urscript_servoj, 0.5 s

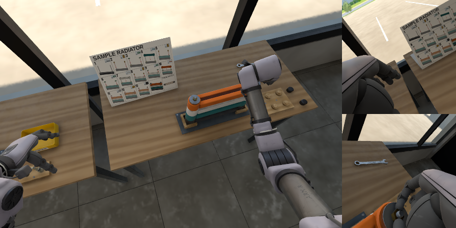R joints 25 24 82 -9 -89 58, 546 -534 239, 1 1 -100, 40 -92 0, 5, tips 14 32 108, 22 58 109, 5 45 63, -12 43 56, -28 39 52. L joints 6 36 136 38 -93 33, 450 311 336, 0 -20 -98, -100 0 0, 96, tips 15 12 123, 26 -105 124, 5 -106 125, -16 -106 122, -40 -102 103. Torso joints 602. Base. Head -17 64. Camera 219 -18 874, 42 -13 -90, -30 -96 0
servoj([0.4428, 0.4223, 1.4329, -0.1591, -1.5550, 1.0126]) # right
rq_move(242) # right
set_thumb([0.014, 0.032, 0.108]) # right
set_index([0.022, 0.058, 0.109]) # right
set_middle([0.005, 0.045, 0.063]) # right
set_ring([-0.012, 0.043, 0.056]) # right
set_little([-0.028, 0.039, 0.052]) # right
servoj([0.0994, 0.6261, 2.3677, 0.6660, -1.6262, 0.5694]) # left
rq_move(0) # left
set_thumb([0.015, 0.012, 0.123]) # left
set_index([0.026, -0.105, 0.124]) # left
set_middle([0.005, -0.106, 0.125]) # left
set_ring([-0.016, -0.106, 0.122]) # left
set_little([-0.040, -0.102, 0.103]) # left
set_torso([0.602])
set_base([0.000, 0.000, 0.0000])
set_head([-0.3000, 1.1197])

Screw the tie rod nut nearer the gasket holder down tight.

servoj([0.8423, 0.2852, 0.7793, -0.4265, -1.8880, 1.8843]) # right
rq_move(255) # right
set_thumb([0.017, 0.040, 0.105]) # right
set_index([0.021, 0.050, 0.105]) # right
set_little([-0.027, 0.040, 0.051]) # right
servoj([0.1008, 0.6250, 2.3668, 0.6672, -1.6265, 0.5693]) # left
set_base([0.000, 0.000, 0.0001])
set_head([-0.2984, 1.1198])
